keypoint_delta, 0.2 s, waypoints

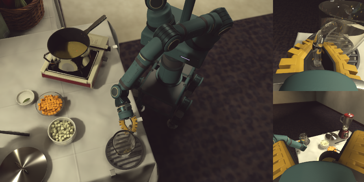R -163 629 1085, -8 7 -99, -99 -15 7, 87. L 32 1154 485, 28 31 -91, -96 8 -27, 0. Camera 2091, 4 85 52, 100 -5 0

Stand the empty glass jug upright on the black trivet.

R500500500505501500496499501 L496501499509498501508498502
